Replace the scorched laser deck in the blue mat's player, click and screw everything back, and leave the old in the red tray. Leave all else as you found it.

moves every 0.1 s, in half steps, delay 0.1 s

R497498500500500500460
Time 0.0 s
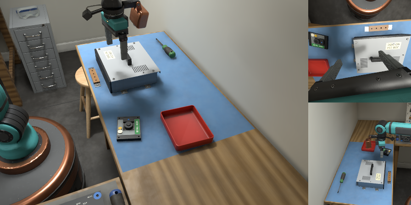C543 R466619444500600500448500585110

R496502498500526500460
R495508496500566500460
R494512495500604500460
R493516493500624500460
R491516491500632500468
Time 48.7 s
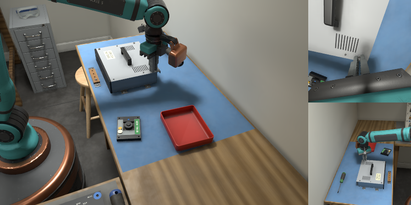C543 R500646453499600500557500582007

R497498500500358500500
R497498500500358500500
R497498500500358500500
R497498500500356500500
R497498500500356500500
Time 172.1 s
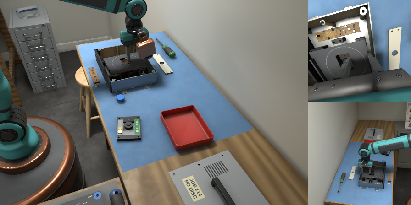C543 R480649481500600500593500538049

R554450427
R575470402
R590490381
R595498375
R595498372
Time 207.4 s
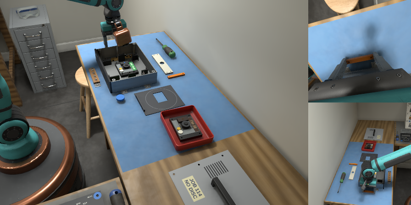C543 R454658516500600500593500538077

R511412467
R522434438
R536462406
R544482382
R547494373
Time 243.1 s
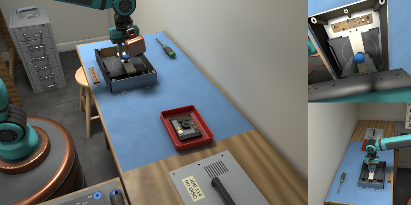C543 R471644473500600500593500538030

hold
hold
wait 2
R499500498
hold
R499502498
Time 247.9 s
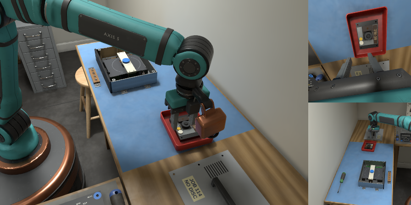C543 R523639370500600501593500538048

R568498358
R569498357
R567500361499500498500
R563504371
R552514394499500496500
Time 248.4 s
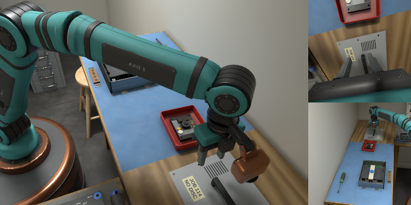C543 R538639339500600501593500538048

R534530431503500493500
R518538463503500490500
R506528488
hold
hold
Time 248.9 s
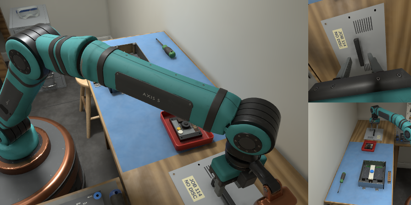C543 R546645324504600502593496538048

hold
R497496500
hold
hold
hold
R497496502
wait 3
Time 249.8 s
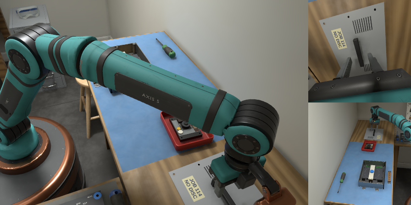C543 R546645325504600502593495538048

R497510502500500500482
R497526502
R497540502
R498542501
R497536500
R497528500
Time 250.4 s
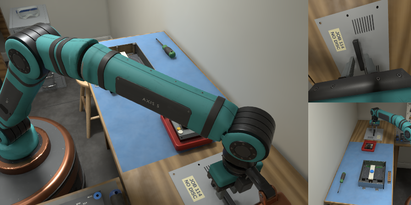C543 R546651325504600502593496538030

hold
hold
R498500501
R498498501
hold
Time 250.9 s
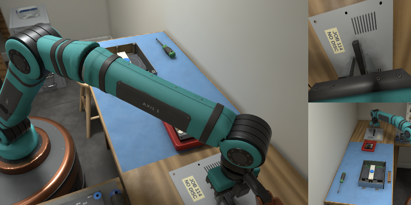C543 R546655325504600502593495538030

hold
R497496500500500500478
hold
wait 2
R497484502
R496464501498500501500
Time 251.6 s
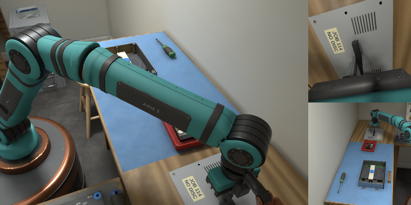C543 R546655325504600502593496538016

R497430502
R494398505496500505500
R486388522
R472408550496500505500
R455438584
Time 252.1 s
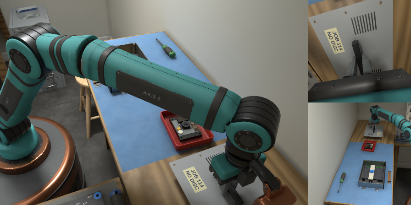C543 R545642325502600501593498538016

R440468615
R431484631
R428492640
R427494639
R428496640
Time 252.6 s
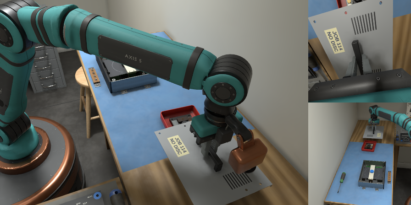C543 R534635348501600499593500538016

R428494640
R427494641
R427494641
R427494641503500500500
R428494640
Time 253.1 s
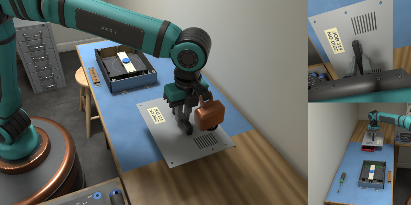C543 R519635378500600499593500538016

R428494640
R428494640
R428494640
R428494640
R428494640
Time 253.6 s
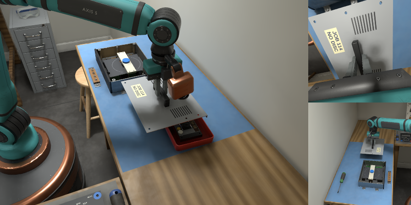C543 R506635404500600500593500537016

R428494640
R428494640
R428494640
R428494643
R428494643
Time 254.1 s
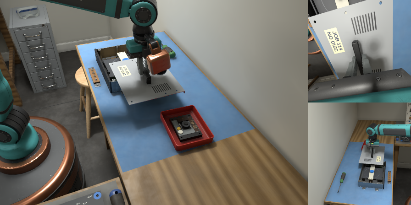C543 R491635433500600500593500537016

R428494643
R430496636
R436498627
R449506601
R468520565
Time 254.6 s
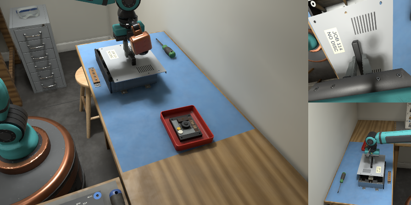C543 R475635465500600500593500537016

R485524533
R494518512
hold
hold
hold
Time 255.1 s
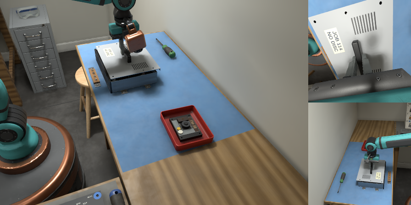C543 R470640474500600500593500538016

hold
hold
R500496500
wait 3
R499498498
R500500500
R500506500
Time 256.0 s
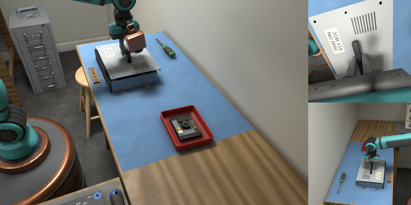C543 R471640474500600500593500538016

R498508501
R497510500
R497510500
R497506500
R497502500
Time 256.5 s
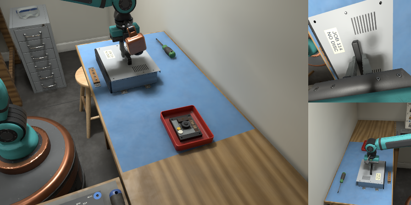C543 R471642474500600500593500538016

hold
hold
R499500498500500500510
hold
hold
R498498501
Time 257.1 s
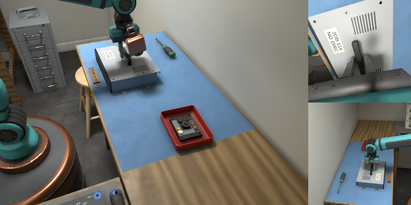C543 R471643474500600500593500538026

R498490501
R498468501
R495448496500498500500
R482440488500494500500
R461450474500488500500
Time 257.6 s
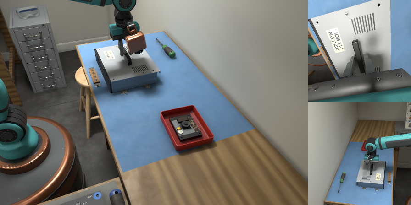C543 R471639474500600500593500538026

R429474450499478498500
R399496427500468500500
R379510414500460500500
R378522413500460500500
R398542426500466500500
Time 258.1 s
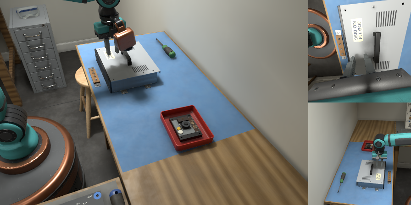C543 R456634463500600500585500553026

R423566444500474500500
R455590468
R480598485
R494586495
R497564500
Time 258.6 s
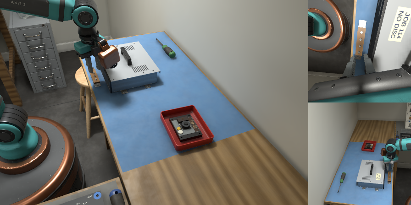C543 R441649452500600501574499567026

R497538500
R497520500
R499506498499500498500
hold
hold
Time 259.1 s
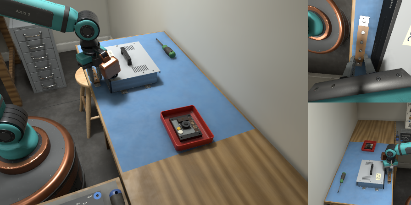C543 R441658452500600501574500567026

R498498501
hold
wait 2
R499498498500500500474
hold
hold
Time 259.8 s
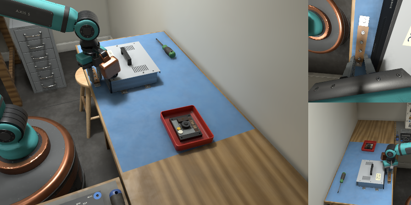C543 R441658452500600500574500567017

hold
R497496500
R497486500
R497476500500488500500
R500464500500454500500
R500456500500416500500
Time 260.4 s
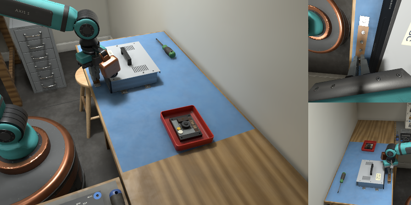C543 R441656452500600500573500568008

R500450500500386500500
R497448500500370500500
R497446500500362500500
R499446498500360500500
R504452495500360500500
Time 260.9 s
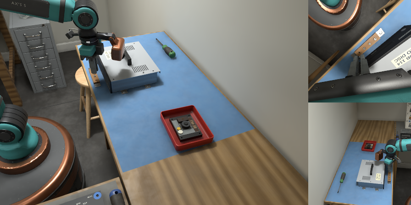C543 R441647452500600500505500600008

R513460491500364500500
R523476481501366502500
R536486474501370502500
R541496468500370500500
R545498467500370500500
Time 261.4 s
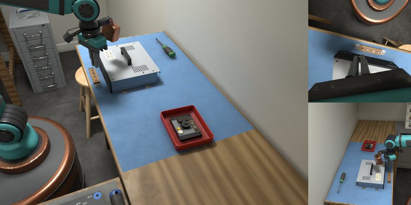C543 R444639450500600500419500558008

R545498467500372500500
R545498467500372500500
R545498467500372500500
R545498467499370498500
R541500468499370498500
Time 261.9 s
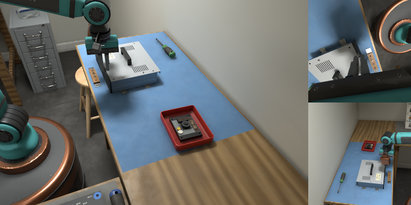C543 R454639443500600501405500469008

R533504474499368498500
R522508482498376501500
R513516491498398501500
R505518496498430501500
R499512498500462500500
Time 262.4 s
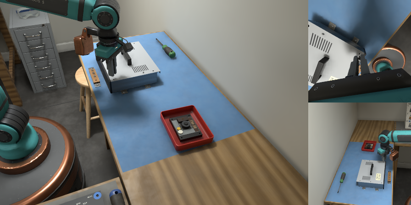C543 R461641438499600500467500406008

R497504500
hold
R498498501499498498500
hold
hold
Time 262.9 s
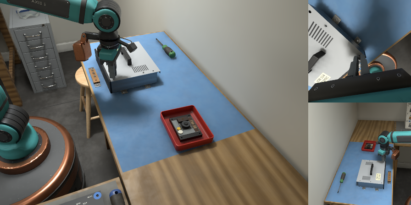C543 R462643438499600500483500401008

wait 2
R497500500
R497504500
R497508500
R499510498
R499512498
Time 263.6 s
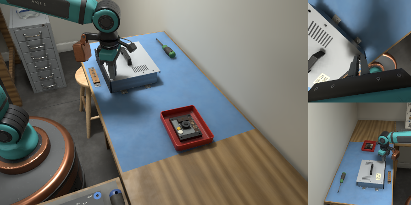C543 R461644438500600499483499401008

R497510500
hold
hold
R497498500
hold
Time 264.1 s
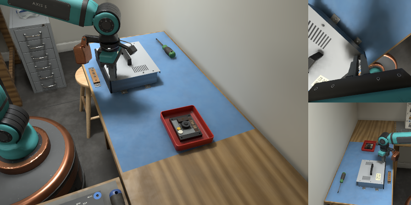C543 R462646438500600499483499401008

hold
hold
hold
hold
R497498500500546500500
R497498500500592500500
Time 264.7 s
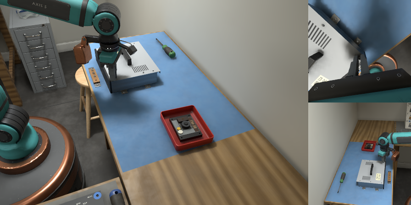C543 R462646438500600500483500401008

R497498500500630500500
R497498500502640499500
R497498500502644499500
R497498500502644499500
R497498500500644500500
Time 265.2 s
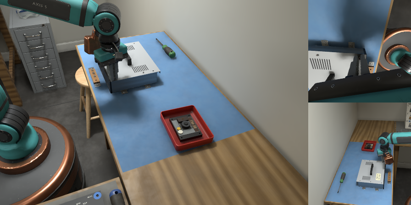C543 R462646438500600500416500445008

R497498500500644500500
R497498500500644500500
R497498500500644500500
R497498500499644498500
R497498500500644500500
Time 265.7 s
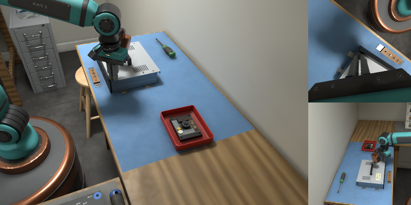C543 R462646438500600500411500545008

R497498500500644500500
R497498500500644500500
R497498500499644498500
R497498500499642498500
R497498500500642500500
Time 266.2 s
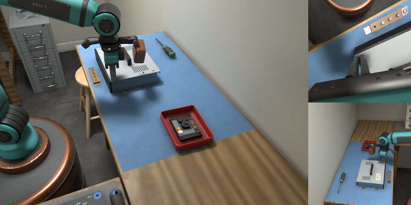C543 R462646438500600500495500600008

R497498500500642500500
R497498500500644500500
R497498500498644501500
R497498500498644501500
R497498500500642500500
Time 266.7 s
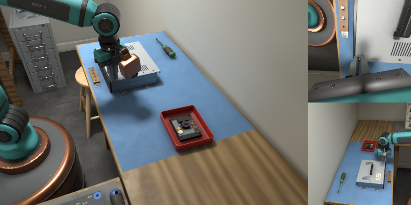C543 R462646438501600500584499554008

R497498500500642500500
R497498500501642502500
R497498500501644502500
R497498500501644502500
R497498500501644502500
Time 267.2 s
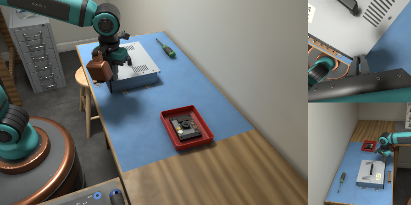C543 R462646438501600500589500455008

R497498500501634502500
R497498500501596502500
hold
R497498500500518500500
hold
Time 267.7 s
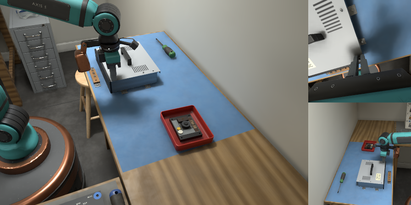C543 R462646438500600500529500404008

hold
hold
R497498500500452500510
R497496500500406500507
R498496501500370500500
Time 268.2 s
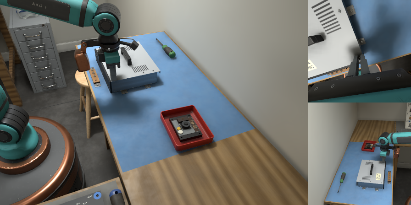C543 R462646438500600500529500404014

R498494501500360500500
R498496501500358500500
R497496500499356498500
R497498500499356498500
R497498500499356498500
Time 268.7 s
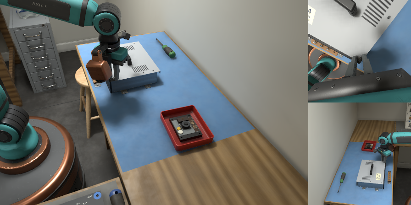C543 R462645438500600500596500472015

R498498501500358500500
R500498500500358500500
R499498498500358500500
R497498500500356500500
R497496500502356499500
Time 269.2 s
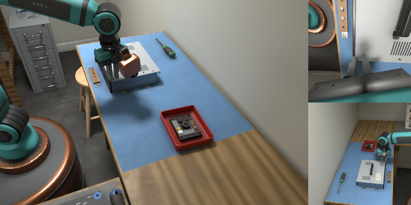C543 R462645438500600500572500569015

R497496500502356499500
R497496500502358499500
R497498500500358500500
R498498501500358500500
R500498500500356500500
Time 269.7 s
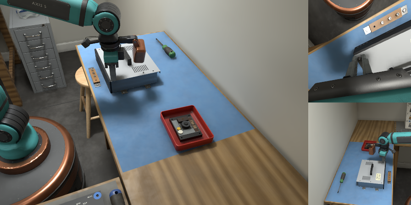C543 R461645438500600500476500597015

R499498498500356500500
R499498498500358500500
R497498500500358500500
R498498501500358500500
R498498501501356502500
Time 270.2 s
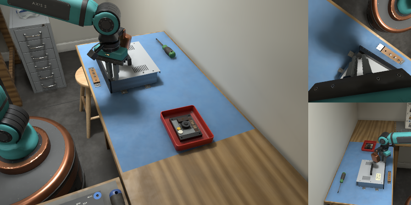C543 R462645438500600500407500537015

R497498500501356502500
R499498498500358500500
R497498500500358500500
R498498501500358500500
R498500501500364500500
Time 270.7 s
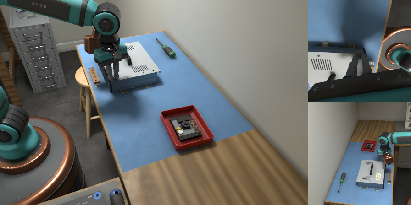C543 R462645438500600500428500431015

R500500500500404500500
R497500500500448500500
R497498500
hold
hold
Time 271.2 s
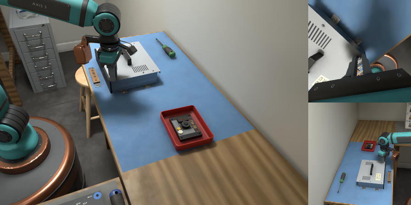C543 R462646438500600500484500401015

hold
R497498500500546500485
R497498500500594500500
R497498500500630500500
R497498500500640500500
